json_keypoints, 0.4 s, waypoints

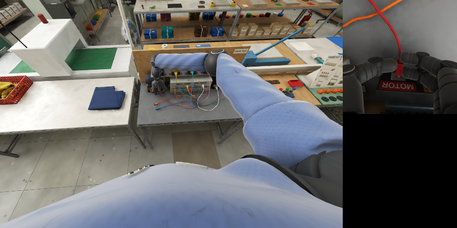R 894 60 26, 11 0 -99, -3 100 0, 5, tips 0 -16 158, 15 9 159, -15 15 159. Base. Camera 128 -7 877, 52 -3 -85, -6 -100 0
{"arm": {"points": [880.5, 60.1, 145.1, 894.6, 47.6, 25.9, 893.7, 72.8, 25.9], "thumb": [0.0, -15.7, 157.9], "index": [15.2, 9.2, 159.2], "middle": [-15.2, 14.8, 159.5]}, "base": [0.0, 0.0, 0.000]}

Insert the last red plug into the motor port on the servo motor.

{"arm": {"points": [886.9, 59.5, 143.5, 897.6, 49.6, 23.9, 897.4, 69.6, 23.9], "thumb": [0.0, -2.3, 150.3], "index": [15.2, -1.4, 152.9], "middle": [-15.2, 3.4, 153.7]}}
